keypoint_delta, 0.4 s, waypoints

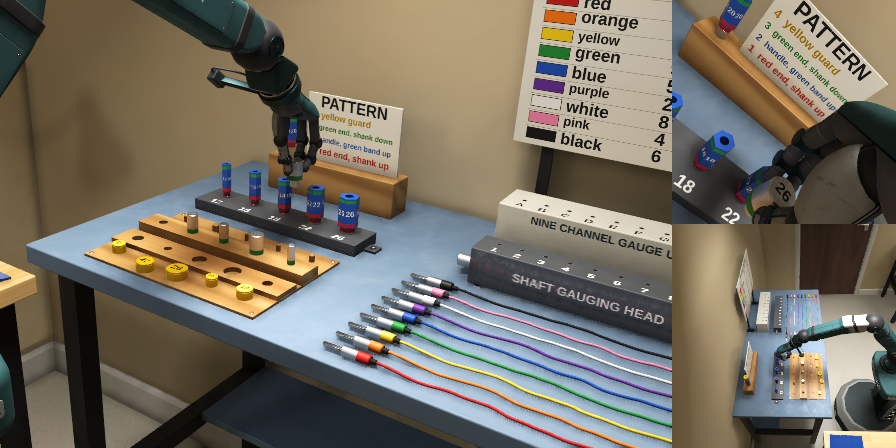R -46 375 1159, 1 100 1, 58 -1 82, 18, tips 15 29 124, 24 62 125, 6 62 125. Base. Camera 505, 2 38 92, 100 -5 0

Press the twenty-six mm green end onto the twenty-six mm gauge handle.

R581495499509500514496500488t502520493i498489497m499490496 B500500500
